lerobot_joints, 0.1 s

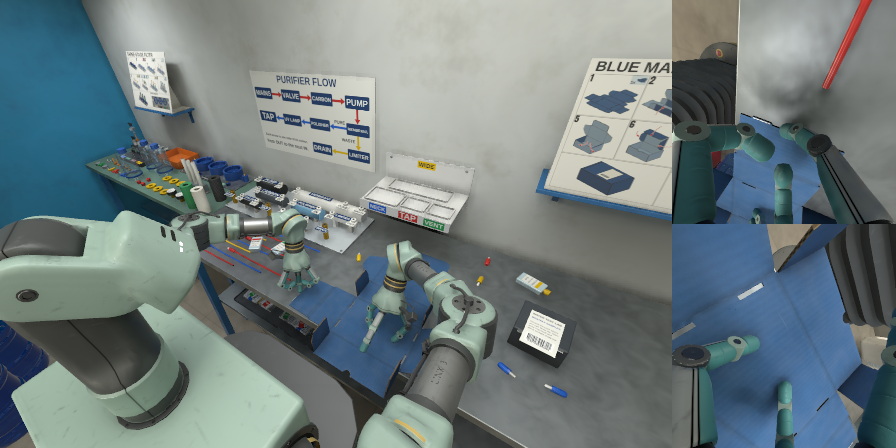R joints 76 7 -98 60 -111 113 74, 462 -25 24, -48 0 -88, -45 86 25, 115, tips 0 -39 142, 97 56 127, -38 23 142. L joints 71 47 -88 85 -119 100 52, 479 286 16, -21 -13 -97, 67 70 -24, 11, tips 0 3 148, 16 -10 108, -16 -10 108. Torso joints 393. Base. Camera 22 -254 784, 63 50 -59, 57 -82 -8
{"right_j1.pos": 76.3, "right_j2.pos": 6.7, "right_j3.pos": -97.7, "right_j4.pos": 59.6, "right_j5.pos": -111.1, "right_j6.pos": 112.6, "right_j7.pos": 74.4, "right_grip.pos": 81, "right_thumb_x.pos": 0.0, "right_thumb_y.pos": -38.9, "right_thumb_z.pos": 142.0, "right_index_x.pos": 97.5, "right_index_y.pos": 56.3, "right_index_z.pos": 127.2, "right_middle_x.pos": -38.1, "right_middle_y.pos": 23.5, "right_middle_z.pos": 142.2, "left_j1.pos": 71.4, "left_j2.pos": 46.7, "left_j3.pos": -87.5, "left_j4.pos": 84.5, "left_j5.pos": -118.8, "left_j6.pos": 99.6, "left_j7.pos": 51.6, "left_grip.pos": 8, "left_thumb_x.pos": 0.0, "left_thumb_y.pos": 2.8, "left_thumb_z.pos": 148.0, "left_index_x.pos": 16.5, "left_index_y.pos": -9.7, "left_index_z.pos": 108.0, "left_middle_x.pos": -16.0, "left_middle_y.pos": -9.9, "left_middle_z.pos": 108.0, "t1.pos": 392.8, "forward.pos": 0.0, "left.pos": 0.0, "turn_left.pos": 0.0}

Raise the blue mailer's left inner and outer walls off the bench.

{"right_j1.pos": 75.1, "right_j2.pos": 5.6, "right_j3.pos": -99.0, "right_j4.pos": 57.4, "right_j5.pos": -111.0, "right_j6.pos": 113.0, "right_j7.pos": 72.9, "right_grip.pos": 88, "right_thumb_x.pos": 0.0, "right_thumb_y.pos": -39.9, "right_thumb_z.pos": 143.6, "right_index_x.pos": 97.7, "right_index_y.pos": 56.5, "right_index_z.pos": 126.9, "right_middle_x.pos": -54.0, "right_middle_y.pos": 22.6, "right_middle_z.pos": 145.0, "left_j1.pos": 74.1, "left_j2.pos": 46.4, "left_j3.pos": -87.2, "left_j4.pos": 86.7, "left_j5.pos": -118.4, "left_j6.pos": 102.0, "left_j7.pos": 52.9, "left_grip.pos": 8, "left_thumb_x.pos": 0.0, "left_thumb_y.pos": 2.6, "left_thumb_z.pos": 148.1, "left_index_x.pos": 16.1, "left_index_y.pos": -9.1, "left_index_z.pos": 107.8, "left_middle_x.pos": -16.1, "left_middle_y.pos": -9.9, "left_middle_z.pos": 107.9, "t1.pos": 392.2, "forward.pos": 0.0, "left.pos": -0.1, "turn_left.pos": 0.0}
